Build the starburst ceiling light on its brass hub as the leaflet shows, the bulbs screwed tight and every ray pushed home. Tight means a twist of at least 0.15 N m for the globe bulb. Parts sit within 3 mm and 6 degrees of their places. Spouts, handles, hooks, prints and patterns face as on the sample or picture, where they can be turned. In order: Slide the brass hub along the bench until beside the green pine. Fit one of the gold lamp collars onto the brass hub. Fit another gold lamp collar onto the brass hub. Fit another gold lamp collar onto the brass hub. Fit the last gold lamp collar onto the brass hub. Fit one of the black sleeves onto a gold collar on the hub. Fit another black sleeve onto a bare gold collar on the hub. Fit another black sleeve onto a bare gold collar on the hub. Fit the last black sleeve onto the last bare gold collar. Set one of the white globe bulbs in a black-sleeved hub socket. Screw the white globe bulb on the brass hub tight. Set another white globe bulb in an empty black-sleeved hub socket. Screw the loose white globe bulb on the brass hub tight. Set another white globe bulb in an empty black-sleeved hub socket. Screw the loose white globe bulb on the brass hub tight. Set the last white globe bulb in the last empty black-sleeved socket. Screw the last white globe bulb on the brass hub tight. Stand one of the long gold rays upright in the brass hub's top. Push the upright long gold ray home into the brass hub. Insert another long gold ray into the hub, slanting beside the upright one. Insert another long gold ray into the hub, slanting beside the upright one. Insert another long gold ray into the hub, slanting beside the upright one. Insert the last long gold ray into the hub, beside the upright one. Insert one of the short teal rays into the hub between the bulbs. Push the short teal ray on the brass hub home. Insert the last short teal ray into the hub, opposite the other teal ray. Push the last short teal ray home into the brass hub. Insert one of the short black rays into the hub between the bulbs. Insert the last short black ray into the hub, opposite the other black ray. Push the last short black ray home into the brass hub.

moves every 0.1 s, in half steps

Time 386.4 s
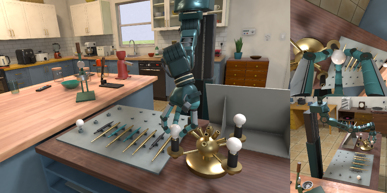C519 R523574391475597507432478569036t500474652i522513652m477514652e544527462

R501500497500618500500i485491494m513492495
R501500497501618502500
R499500498501616502500
R501500497498584501500
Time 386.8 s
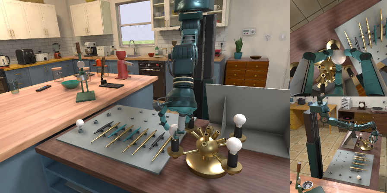C519 R523574391488597523505477597036t500474652i522513653m477513652e547523459

R501500497498538501500
hold
hold
Rt500510496i487492494m511493495
Rt500505499i494496498m505497498
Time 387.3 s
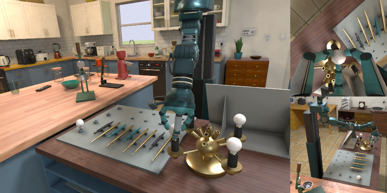C519 R523574391490597523514478597037t500473653i523513653m476514652e547521458

Rt500499500i500500501m499500500
Rt500499500i501500500
Rt500498500i501501500m499501500
R503500501502492499500t500498500i501501499m498501500
R503500503501452502500t500496500i502501499m497502500
